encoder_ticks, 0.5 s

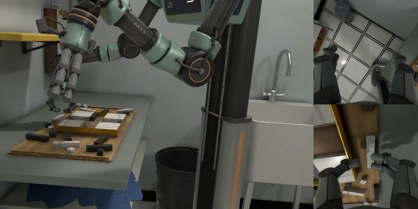R joints 11 31 63 31 -78 19, 446 -487 49, 0 1 -100, 84 -54 0, 21, tips 0 -20 129, 12 19 131, -12 18 130. L joints 16 -7 110 -17 -104 83, 546 243 289, 36 16 -92, 3 -99 -16, 126, tips 0 75 145, 12 -74 147, -12 -74 147. Torso joints 912. Base. Camera 614 866 410, -43 -88 -22, -90 42 6
2174,2397,2767,2403,1161,2267,21,0,-20,129,12,19,131,-12,18,130,2231,1965,3302,1857,862,2996,126,0,75,145,12,-74,147,-12,-74,147,912,0,0,2048

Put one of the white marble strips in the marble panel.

2226,2378,2686,2376,1189,2241,21,0,-20,129,12,19,130,-12,18,130,2231,1966,3302,1857,862,2996,126,0,75,145,12,-74,147,-12,-74,147,912,0,0,2048
